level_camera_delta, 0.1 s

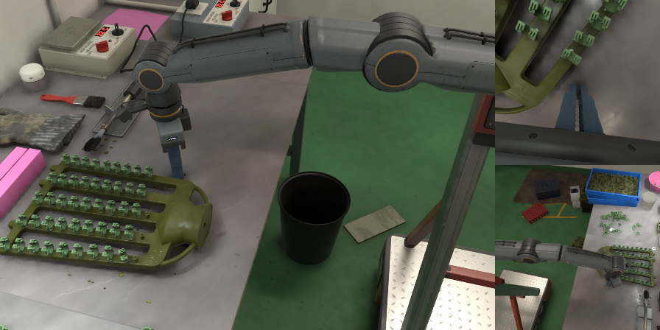R -158 754 765, 3 100 1, -27 0 96, 6. Camera 770, 0 69 72, 100 0 0

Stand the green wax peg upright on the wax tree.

R501499500500500500501
